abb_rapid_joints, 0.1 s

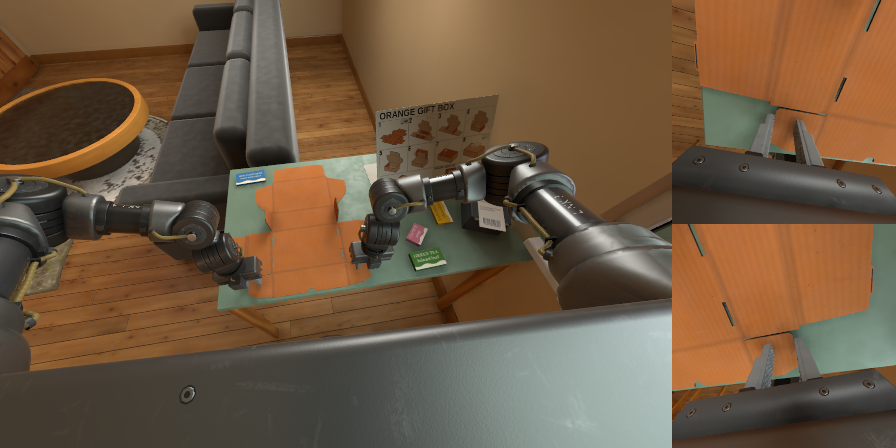R joints 68 22 -106 107 -67 -25 -11, 392 -123 16, 0 8 -100, 6 -99 -8, 29. L joints 73 35 -115 115 -58 -26 -12, 372 214 16, 0 -8 -100, 6 -99 8, 28. Torso joints 785. Base. Head -6 58. Camera 119 -7 707, 53 -5 -85, -10 -99 0
T_ROB_R: MoveAbsJ [68.4,21.6,-105.9,106.9,-67.3,-25.5,-11.4], vmax, fine, tool0;
T_ROB_R: g_MoveTo 29.4;
T_ROB_L: MoveAbsJ [72.7,34.6,-115.3,115.1,-57.6,-26.4,-12.0], vmax, fine, tool0;
T_ROB_L: g_MoveTo 28.1;
Set_torso [785.3];
Set_base [0.0,0.0,0.0];
Set_head [-5.9,58.0];

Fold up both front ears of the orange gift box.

T_ROB_R: MoveAbsJ [69.9,21.5,-106.4,108.4,-66.9,-24.6,-9.9], vmax, fine, tool0;
T_ROB_R: g_MoveTo 28.6;
T_ROB_L: MoveAbsJ [73.7,34.6,-114.8,116.4,-58.3,-25.8,-10.8], vmax, fine, tool0;
T_ROB_L: g_MoveTo 27.2;
Set_torso [786.4];
